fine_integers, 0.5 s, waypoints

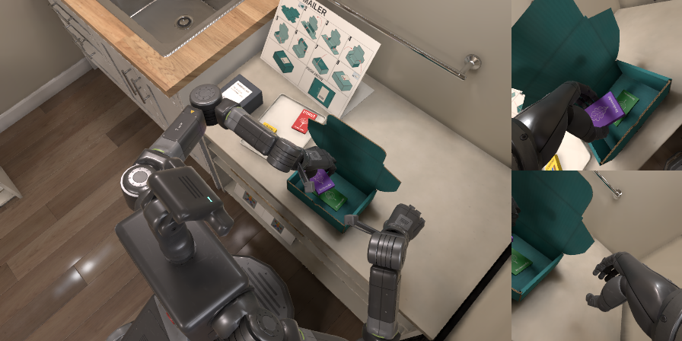R 500 -227 954, 17 4 -98, 96 22 18, 40, tips 15 19 124, 21 75 126, 3 74 125, -13 75 121, -28 77 109. L 467 27 893, -2 -2 -100, -98 22 1, 53, tips 15 -13 124, 21 -81 125, 4 -81 125, -13 -81 121, -27 -77 110. Base. Camera 65 -318 1979, 22 40 -89, 78 -63 -9
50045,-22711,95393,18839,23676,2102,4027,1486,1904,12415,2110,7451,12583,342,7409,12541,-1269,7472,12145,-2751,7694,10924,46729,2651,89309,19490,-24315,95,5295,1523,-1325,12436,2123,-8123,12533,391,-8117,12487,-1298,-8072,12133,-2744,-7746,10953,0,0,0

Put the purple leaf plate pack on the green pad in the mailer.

50049,-22748,95399,18841,23683,2123,4072,1503,1899,12412,2107,7460,12585,329,7436,12547,-1271,7476,12142,-2711,7723,10953,49139,-1449,80780,23617,-20634,-43,3838,1522,-2786,12246,2108,-7254,12460,400,-7674,12418,-1286,-7869,12107,-2738,-7732,10954,2,-2,0
